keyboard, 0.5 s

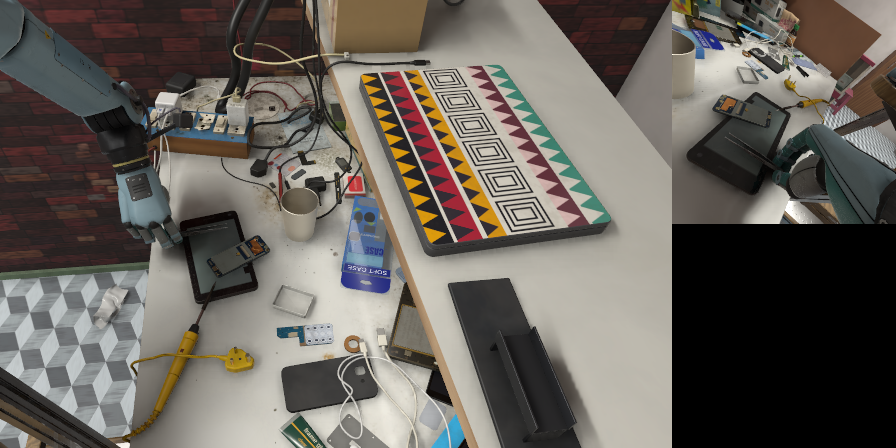R -249 737 586, 12 99 5, 34 1 -94, 1, tips 15 38 124, 24 55 125, 7 53 125, -10 40 63, -22 39 57. Camera 1521, 5 76 65, 100 -6 0

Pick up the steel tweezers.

> d21 r30 s48 k5 q1 j15 x1
